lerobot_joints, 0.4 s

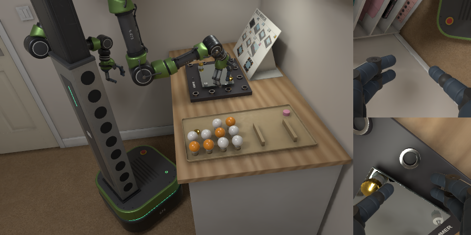R joints 23 -5 107 18 -66 153, 472 -352 872, 1 0 -100, -100 -5 -1, 51, tips 0 -35 146, 12 33 146, -12 33 146. L joints -1 -51 132 0 -97 1, 163 220 842, 39 0 -92, -92 0 -39, 46, tips 0 32 145, 12 -31 147, -12 -30 147. Torso joints 692. Base. Camera -439 -1171 1594, 46 65 -61, 75 -65 -12
{"right_j1.pos": 22.8, "right_j2.pos": -5.0, "right_j3.pos": 107.4, "right_j4.pos": 17.8, "right_j5.pos": -66.1, "right_j6.pos": 152.6, "right_grip.pos": 40, "right_thumb_x.pos": 0.0, "right_thumb_y.pos": -34.8, "right_thumb_z.pos": 145.8, "right_index_x.pos": 11.5, "right_index_y.pos": 33.2, "right_index_z.pos": 146.1, "right_middle_x.pos": -11.5, "right_middle_y.pos": 33.2, "right_middle_z.pos": 146.4, "left_j1.pos": -0.9, "left_j2.pos": -51.4, "left_j3.pos": 131.5, "left_j4.pos": 0.2, "left_j5.pos": -97.2, "left_j6.pos": 0.8, "left_grip.pos": 36, "left_thumb_x.pos": 0.0, "left_thumb_y.pos": 32.2, "left_thumb_z.pos": 145.5, "left_index_x.pos": 11.5, "left_index_y.pos": -30.6, "left_index_z.pos": 146.6, "left_middle_x.pos": -11.5, "left_middle_y.pos": -30.5, "left_middle_z.pos": 146.8, "t1.pos": 692.1, "forward.pos": 0.0, "left.pos": 0.0, "turn_left.pos": 0.0}

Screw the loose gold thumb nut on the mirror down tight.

{"right_j1.pos": 19.4, "right_j2.pos": 1.0, "right_j3.pos": 101.1, "right_j4.pos": 15.8, "right_j5.pos": -64.9, "right_j6.pos": 156.0, "right_grip.pos": 40, "right_thumb_x.pos": 0.0, "right_thumb_y.pos": -34.6, "right_thumb_z.pos": 145.9, "right_index_x.pos": 11.5, "right_index_y.pos": 33.2, "right_index_z.pos": 146.0, "right_middle_x.pos": -11.5, "right_middle_y.pos": 33.8, "right_middle_z.pos": 146.3, "left_j1.pos": -1.0, "left_j2.pos": -51.4, "left_j3.pos": 131.6, "left_j4.pos": 0.3, "left_j5.pos": -97.2, "left_j6.pos": 0.9, "left_grip.pos": 36, "left_thumb_x.pos": 0.0, "left_thumb_y.pos": 32.8, "left_thumb_z.pos": 145.9, "left_index_x.pos": 11.5, "left_index_y.pos": -30.6, "left_index_z.pos": 146.6, "left_middle_x.pos": -11.5, "left_middle_y.pos": -30.9, "left_middle_z.pos": 146.5, "t1.pos": 692.1, "forward.pos": 0.0, "left.pos": 0.1, "turn_left.pos": 0.0}
